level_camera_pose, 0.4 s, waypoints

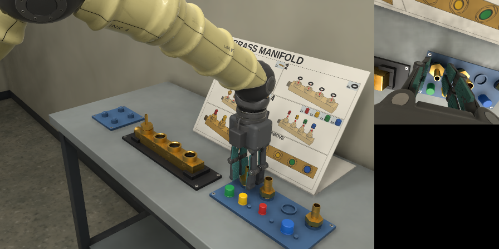R 139 499 738, 1 100 1, 64 0 -77, 37. Camera 537, 0 45 89, 100 0 0
R535625434501600501564500423037

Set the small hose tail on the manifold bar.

R535623435502600501564500423020
